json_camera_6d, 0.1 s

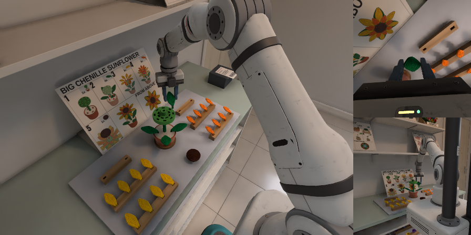R -28 -90 823, 2 77 64, 96 -19 20, 39. Base. Camera 644, 2 -70 -71
{"arm": {"position": [-0.028, -0.090, 0.823], "rotation": [-0.276, -0.608, 0.744, 0.961, -0.190, 0.201], "gripper": 0.039}, "base": [0.000, 0.000, 0.000]}

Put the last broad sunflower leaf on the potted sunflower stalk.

{"arm": {"position": [-0.051, -0.067, 0.793], "rotation": [-0.143, -0.640, 0.755, 0.990, -0.091, 0.111], "gripper": 0.000}, "base": [0.000, 0.000, 0.000]}
